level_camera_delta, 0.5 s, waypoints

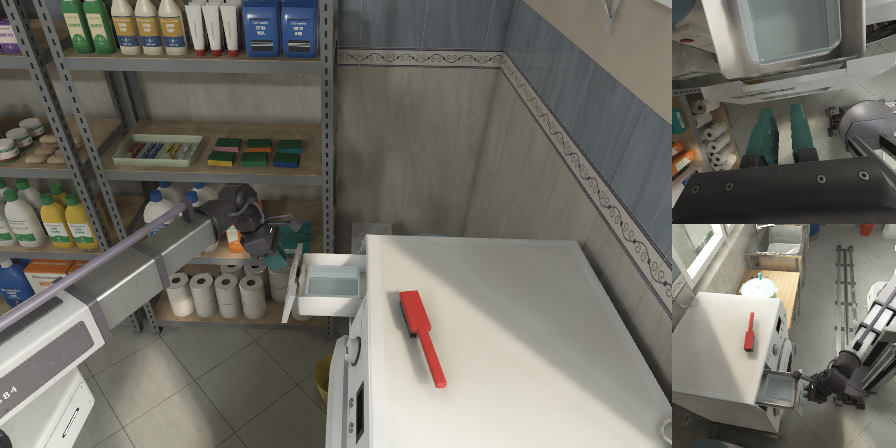R -132 737 815, 40 91 -2, -4 0 -100, 16. Base. Camera 1869, 0 61 79, 100 0 0

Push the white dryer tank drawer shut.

R500525500500500500500 B500500500
